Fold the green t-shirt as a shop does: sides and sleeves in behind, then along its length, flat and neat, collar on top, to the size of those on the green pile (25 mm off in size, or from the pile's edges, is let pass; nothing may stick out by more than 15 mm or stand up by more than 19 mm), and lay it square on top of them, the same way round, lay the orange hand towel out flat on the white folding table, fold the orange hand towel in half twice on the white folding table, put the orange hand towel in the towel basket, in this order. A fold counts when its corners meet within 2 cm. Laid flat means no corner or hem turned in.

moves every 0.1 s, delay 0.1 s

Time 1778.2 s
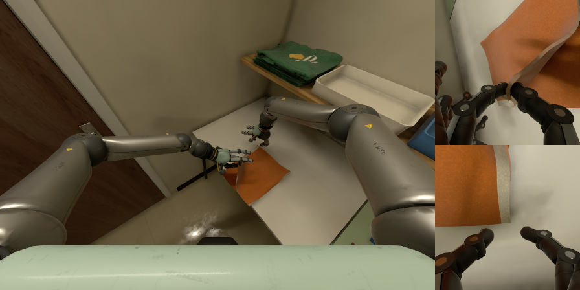C553 R559676389504598518432489573032t500474645i523601631m500524646r477603629e584567317 L526663345579562503439579492000t500512646i523422645m500495647r477422645e408585308 E500553

hold
hold
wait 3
R501501499 L502497499
R501503500 L504495498
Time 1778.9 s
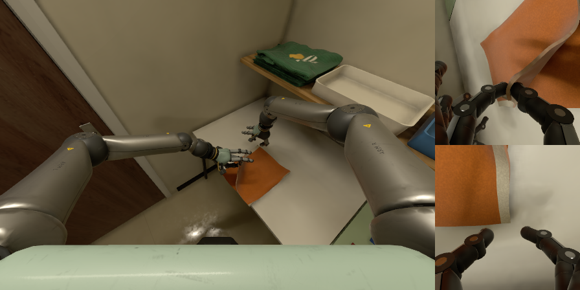C553 R559675389504598518432490573032t500474645i523601631m500524646r477603629e583567317 L526663345579562503439579492000t500512646i523422645m500495647r477422645e409584308 E500553

R501504500 L506493498
R502504500 L507492498500501501500
R502505500 L507492498
R502506500 L508492498500501501500
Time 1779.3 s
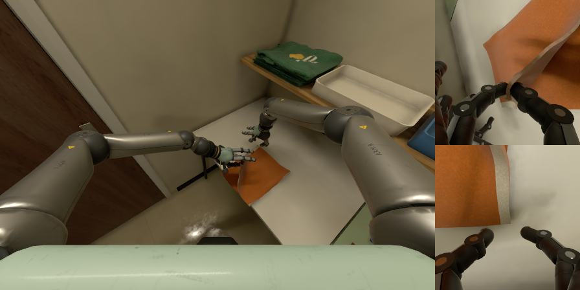C553 R560678390504598518432490573032t500474645i523601631m500524646r477603629e581569317 L529660344578562502438578493000t500512646i523422645m500495647r477422645e411583310 E500553

R502506500 L508492498
R503506500 L508491498500501501500
R502506500 L507491498
R502505500 L508491497
